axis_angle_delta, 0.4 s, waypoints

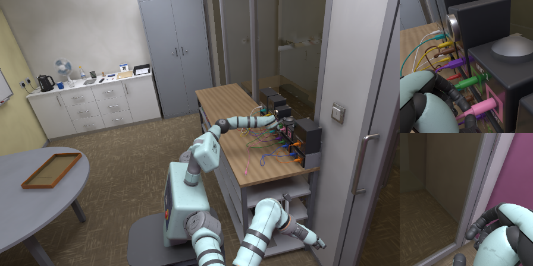R 470 -401 244, 46 24 -85, 47 -88 1, 12, tips 14 22 91, 14 57 92, 6 36 62. L 763 470 133, 57 0 -82, 0 -100 0, 0, tips 15 -29 91, 16 -46 91, 6 -37 59. Base. Camera 106 -897 1013, 8 87 -49, 98 -17 -13

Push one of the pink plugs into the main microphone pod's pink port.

right position: 0.2 -0.1 -0.1; rotation: 0.30 0.95 -0.03 0.1; gripper: 1.3; thumb: 0.0 0.0 0.0; index: 0.0 0.0 0.0; middle: 0.0 0.0 -0.1
left position: -0.3 0.1 0.2; rotation: 0.35 0.51 -0.79 0.2; gripper: 1.3; thumb: 0.0 0.8 0.0; index: -0.1 -1.1 0.1; middle: 0.0 0.0 0.3
base: 0.0 0.0 -0.1
